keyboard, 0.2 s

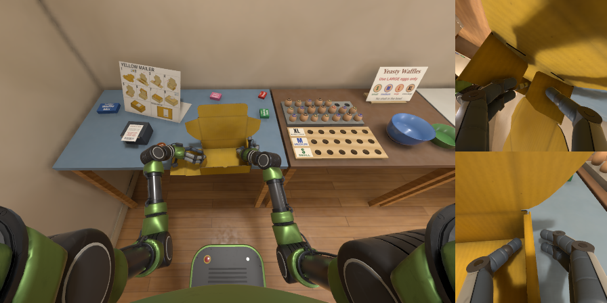R 105 722 528, 4 62 78, 100 -9 3, 30, tips 0 -24 145, 12 23 146, -12 23 146. L -135 705 470, 87 47 14, -34 38 86, 47, tips 0 33 146, 12 -31 147, -12 -32 147. Base. Camera 1575, 0 82 57, 100 0 0

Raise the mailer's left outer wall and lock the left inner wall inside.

R> x1 L> a24 r2 s1 x1
